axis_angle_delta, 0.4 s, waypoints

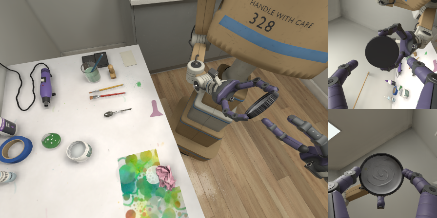R 370 -10 417, 54 54 64, 84 -35 -41, 77, tips 0 -48 146, 0 45 146. L 395 49 416, -35 -93 8, -42 8 -90, 93, tips 0 55 146, 0 -55 146. Camera 643 -161 718, -44 -13 -89, -43 90 9

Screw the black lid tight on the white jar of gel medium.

right position: 0.0 -0.1 0.0; gripper: 6.2; thumb: 0.0 1.7 -0.1; index: 0.0 -2.4 -0.3
left position: -1.7 -4.0 0.4; rotation: 0.51 -0.46 0.73 0.1; gripper: 9.1; thumb: 0.0 -0.1 0.0; index: 0.0 0.1 0.0
